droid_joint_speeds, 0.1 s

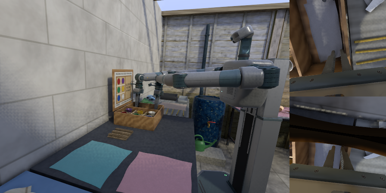R joints 85 30 -90 63 -96 83 -132, 779 -280 71, 7 -2 -100, -27 -96 0, 20. L joints 84 -15 -91 62 -100 85 -118, 604 -232 71, 7 -2 -100, -27 -96 0, 18. Torso joints 679. Base. Camera 680 1014 409, 2 -98 -19, -100 -3 4

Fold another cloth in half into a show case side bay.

[0.21, 0.00, 0.05, 0.11, 0.09, 0.23, 0.09, 0.79, 0.22, 0.10, 0.14, 0.21, 0.15, 0.19, 0.09, 0.79, 0.000, 0.000, 0.000, 0.00]
